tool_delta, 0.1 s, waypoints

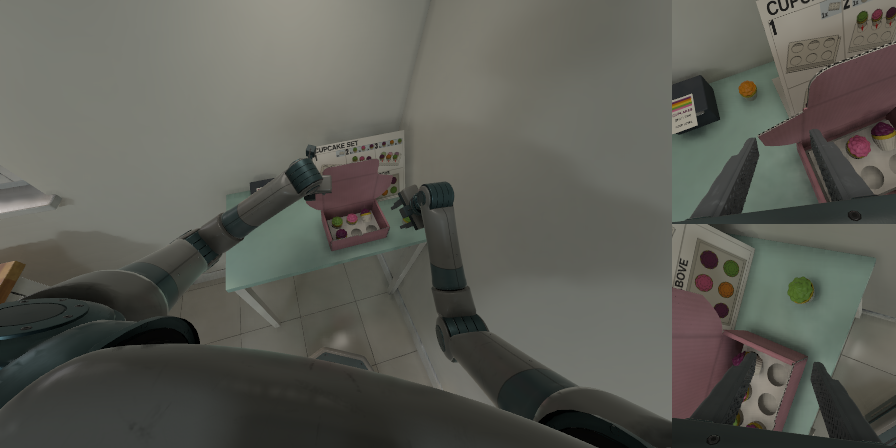R 233 657 499, -7 90 44, 40 43 -81, 66. L -81 583 554, -2 81 58, 100 0 4, 61. Base. Head 11 54. Camera 825, 0 82 58, 100 0 0

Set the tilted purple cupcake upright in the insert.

R497461512494498547497 L560445544498500502505 B500500500 E499500
